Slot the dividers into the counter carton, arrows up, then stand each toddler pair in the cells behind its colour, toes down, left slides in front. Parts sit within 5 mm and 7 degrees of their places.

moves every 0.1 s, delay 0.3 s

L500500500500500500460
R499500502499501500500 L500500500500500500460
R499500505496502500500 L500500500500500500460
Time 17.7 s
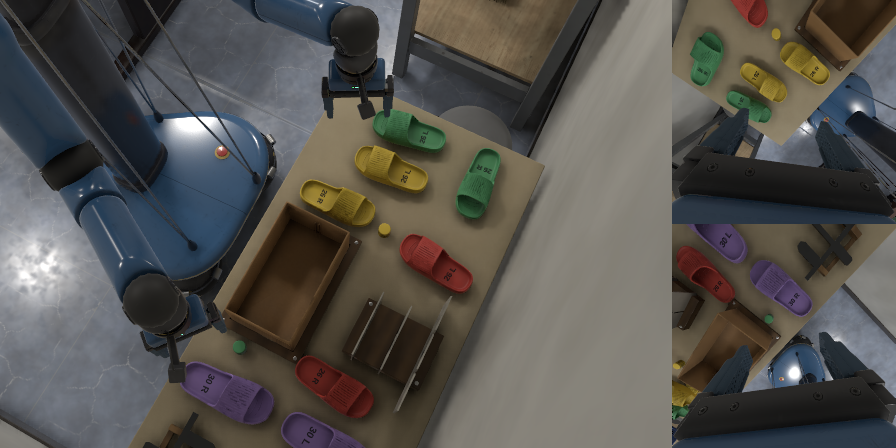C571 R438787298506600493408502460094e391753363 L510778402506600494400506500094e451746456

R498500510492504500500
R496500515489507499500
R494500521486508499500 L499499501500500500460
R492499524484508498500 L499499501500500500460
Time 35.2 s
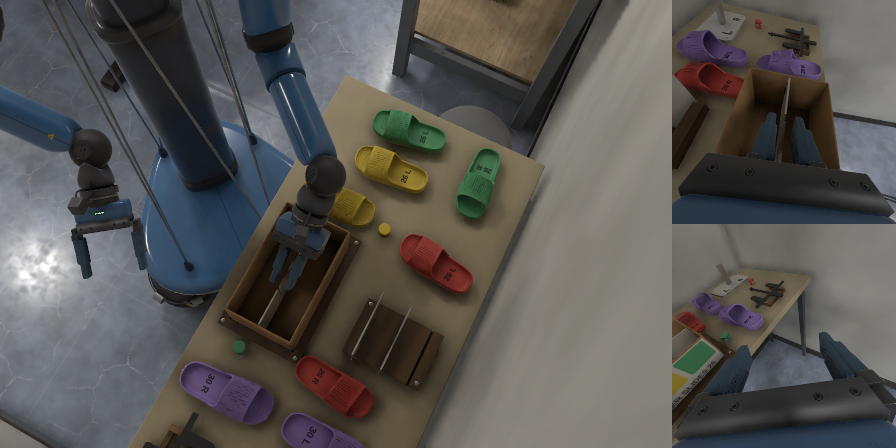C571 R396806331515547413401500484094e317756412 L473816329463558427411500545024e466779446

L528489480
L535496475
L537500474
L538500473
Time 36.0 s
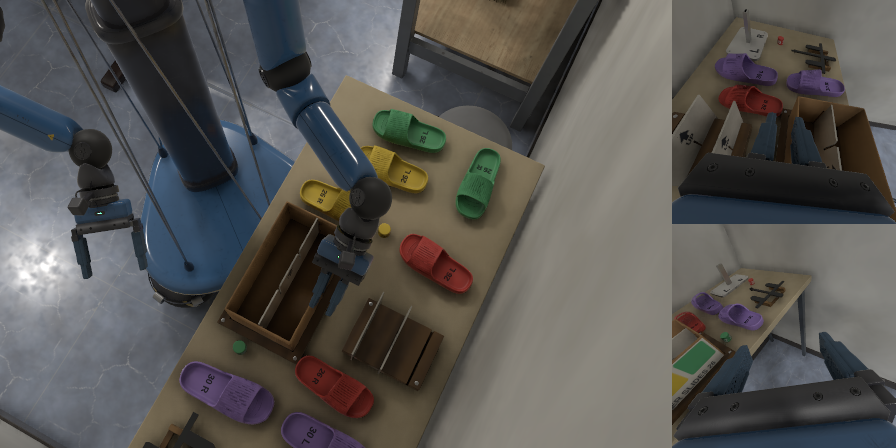C571 R396806331515547413401500484094e316756412 L495807313463558427411500546024e475779426

L521500485
L512500492
hold
hold
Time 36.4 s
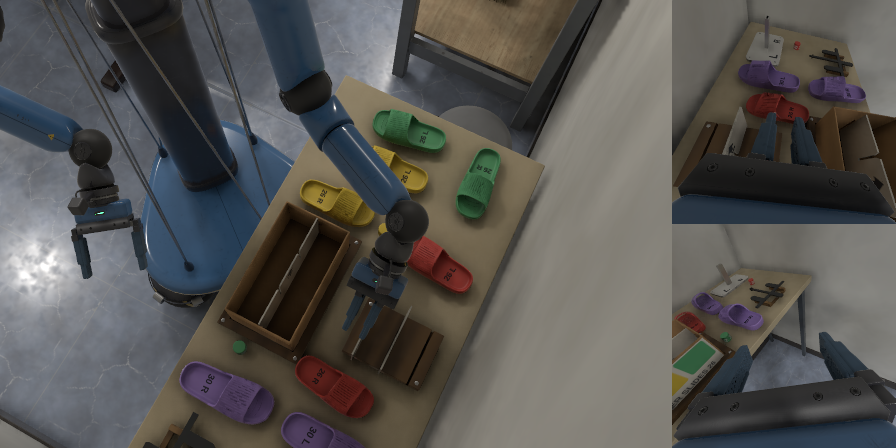C571 R396806331515547413401500484094e316756412 L509808303462557427411500546024e485776412

hold
hold
hold
L500504500
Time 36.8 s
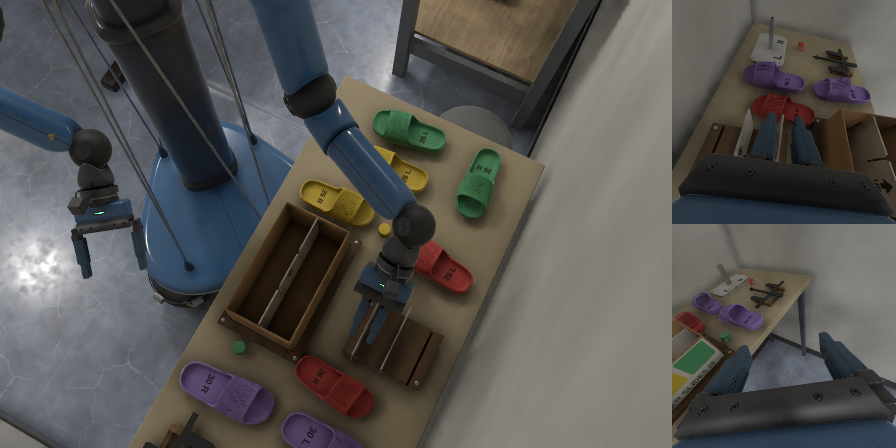C571 R396806331515547413401500484094e317756412 L511808302463558427411500546024e487775410

L500509500
L500514500
L500517500499500499500
L500515500
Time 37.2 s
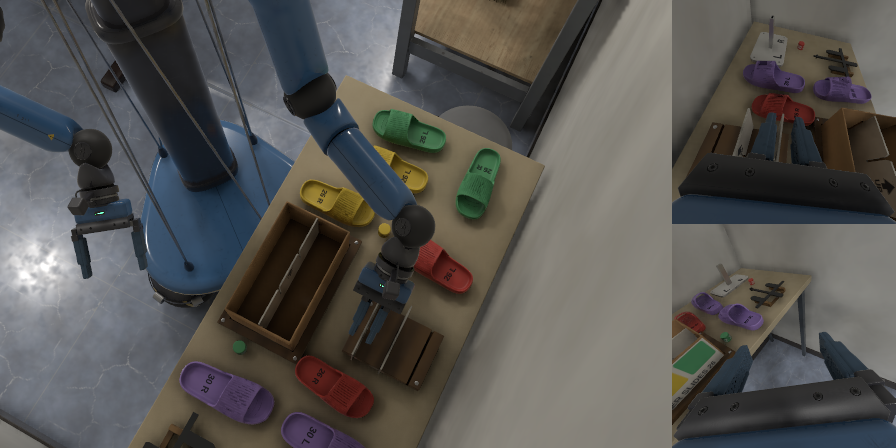C571 R396806331515547413401500484094e317756412 L511809302463558427411500546024e487775410

L500511500
hold
L500501501
hold
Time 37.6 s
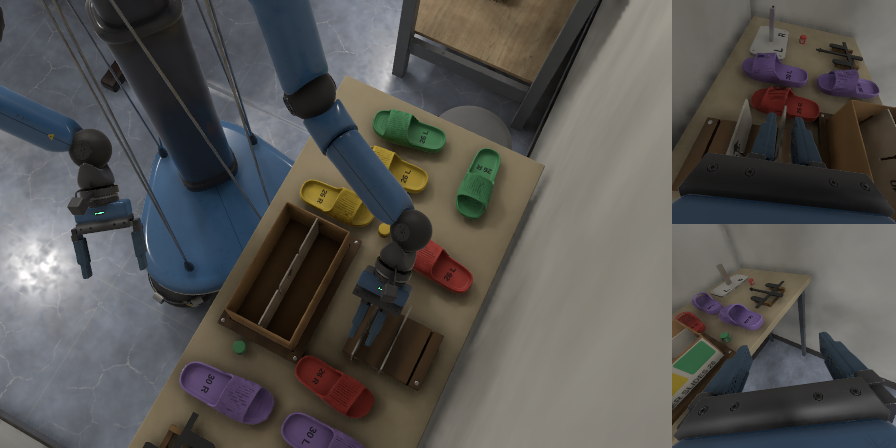C571 R396806331515547413401500484094e317756412 L511816302463557427411501546024e487775410

L500500500500500500476
hold
hold
hold
hold
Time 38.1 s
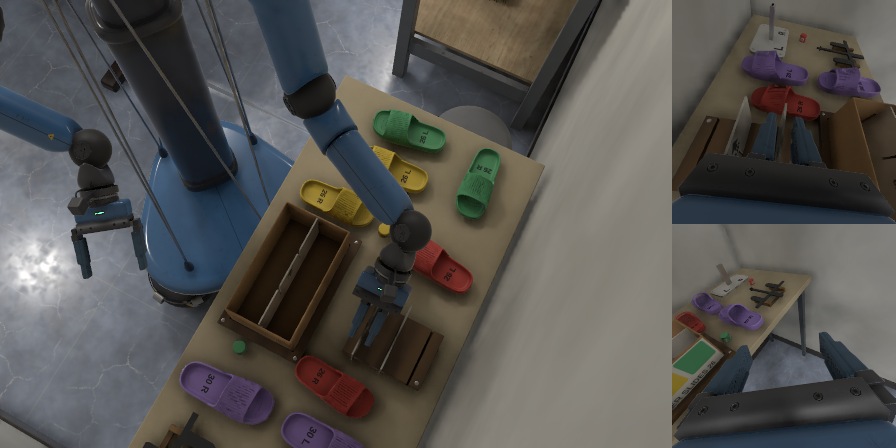C571 R396806331515547413401500484094e317756412 L511816302463557427411501546024e487775410

hold
hold
hold
L500492500
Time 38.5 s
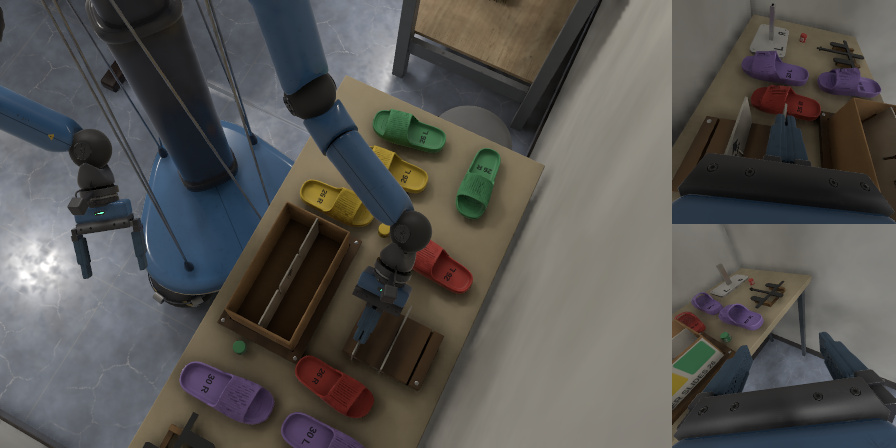C571 R396806331515547413401500484094e317756412 L511816302463557427411501546002e487775410

L500482500
L500469500
L500458500
L499455500498499500500
L498459500496498500500
